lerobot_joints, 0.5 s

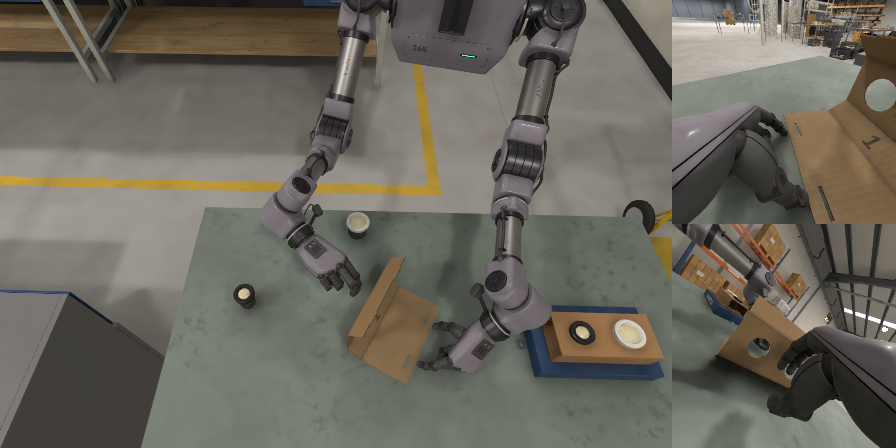R joints 34 4 80 64 -73 -57, 657 -103 969, 28 50 -82, 41 71 57, 39, tips 15 20 124, 23 73 125, 5 75 125, -11 40 66, -27 38 60. L joints 55 -2 38 36 -62 -3, 727 109 910, -13 -57 -81, -99 15 5, 54, tips 16 2 124, 25 -92 126, 5 -44 74, -11 -40 66, -27 -38 60. Torso joints 470. Base. Camera 1021 -29 1777, -53 -15 -83, -26 97 0
{"right_j1.pos": 33.6, "right_j2.pos": 3.7, "right_j3.pos": 79.9, "right_j4.pos": 63.8, "right_j5.pos": -72.6, "right_j6.pos": -57.2, "right_grip.pos": 41, "right_thumb_x.pos": 15.3, "right_thumb_y.pos": 19.6, "right_thumb_z.pos": 124.3, "right_index_x.pos": 22.8, "right_index_y.pos": 73.0, "right_index_z.pos": 125.3, "right_middle_x.pos": 5.0, "right_middle_y.pos": 74.6, "right_middle_z.pos": 125.2, "right_ring_x.pos": -11.3, "right_ring_y.pos": 40.3, "right_ring_z.pos": 66.4, "right_little_x.pos": -27.0, "right_little_y.pos": 37.6, "right_little_z.pos": 59.6, "left_j1.pos": 54.6, "left_j2.pos": -2.3, "left_j3.pos": 38.1, "left_j4.pos": 36.0, "left_j5.pos": -61.9, "left_j6.pos": -2.6, "left_grip.pos": 57, "left_thumb_x.pos": 15.6, "left_thumb_y.pos": 1.5, "left_thumb_z.pos": 124.4, "left_index_x.pos": 24.6, "left_index_y.pos": -92.0, "left_index_z.pos": 125.7, "left_middle_x.pos": 5.0, "left_middle_y.pos": -43.6, "left_middle_z.pos": 74.0, "left_ring_x.pos": -11.3, "left_ring_y.pos": -39.8, "left_ring_z.pos": 66.2, "left_little_x.pos": -27.0, "left_little_y.pos": -37.6, "left_little_z.pos": 59.8, "t1.pos": 470.4, "forward.pos": 0.0, "left.pos": 0.0, "turn_left.pos": 0.0}

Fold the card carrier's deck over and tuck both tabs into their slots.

{"right_j1.pos": 35.9, "right_j2.pos": -2.7, "right_j3.pos": 76.8, "right_j4.pos": 56.7, "right_j5.pos": -71.4, "right_j6.pos": -56.7, "right_grip.pos": 36, "right_thumb_x.pos": 14.8, "right_thumb_y.pos": 21.3, "right_thumb_z.pos": 124.1, "right_index_x.pos": 22.4, "right_index_y.pos": 72.7, "right_index_z.pos": 124.9, "right_middle_x.pos": 5.0, "right_middle_y.pos": 72.2, "right_middle_z.pos": 125.2, "right_ring_x.pos": -11.2, "right_ring_y.pos": 40.3, "right_ring_z.pos": 65.4, "right_little_x.pos": -27.0, "right_little_y.pos": 37.3, "right_little_z.pos": 59.6, "left_j1.pos": 54.4, "left_j2.pos": -2.4, "left_j3.pos": 37.8, "left_j4.pos": 35.6, "left_j5.pos": -61.9, "left_j6.pos": -2.4, "left_grip.pos": 56, "left_thumb_x.pos": 14.7, "left_thumb_y.pos": -0.6, "left_thumb_z.pos": 124.5, "left_index_x.pos": 24.6, "left_index_y.pos": -95.2, "left_index_z.pos": 125.9, "left_middle_x.pos": 5.0, "left_middle_y.pos": -43.7, "left_middle_z.pos": 73.5, "left_ring_x.pos": -11.6, "left_ring_y.pos": -40.3, "left_ring_z.pos": 65.4, "left_little_x.pos": -27.1, "left_little_y.pos": -37.8, "left_little_z.pos": 59.9, "t1.pos": 470.0, "forward.pos": 0.1, "left.pos": 0.1, "turn_left.pos": 0.0}
